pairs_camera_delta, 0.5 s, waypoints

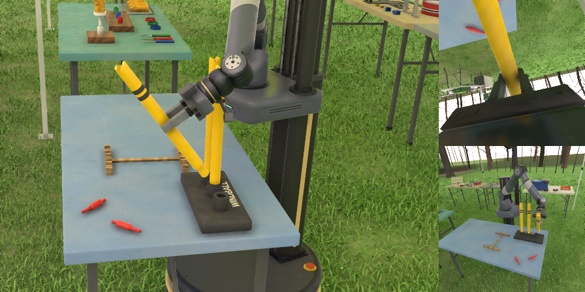R -135 -54 1535, -80 60 0, 31 42 -86, 29. Base. Camera 863, 6 -92 -39

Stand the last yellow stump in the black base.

position x=+105 y=+4 z=+16 rotation rx=-6.6 ry=-11.8 rz=+16.5 grip=-29 | base forward=+0 left=+0 turn_left=+0.0
